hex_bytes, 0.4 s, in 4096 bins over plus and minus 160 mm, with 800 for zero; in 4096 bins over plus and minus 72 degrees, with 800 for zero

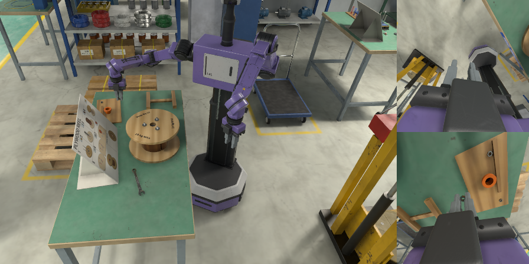R -441 997 1442, 0 100 0, -100 0 -4, 12. L 174 867 931, 0 100 0, -66 0 75, 28. Base. Camera 1981, 2 66 75, 100 -3 0

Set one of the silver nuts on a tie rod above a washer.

A927137348037FC39EFFF800800800800800800B2E800800800
